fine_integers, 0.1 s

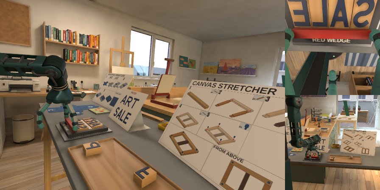R 320 113 45, -5 1 -100, 13 -99 -1, 138, tips 0 -87 151, 72 42 152, -53 31 153. Base. Camera 635 -498 271, 4 99 -14, 100 -3 7
31986,11287,4541,-31225,-2085,711,13827,0,-8721,15055,7223,4170,15162,-5342,3084,15252,0,0,0

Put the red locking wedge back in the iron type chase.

31918,11376,3834,-31431,-2088,498,12380,0,-7630,15403,6021,3484,15543,-5332,3109,15245,-14,-1,0
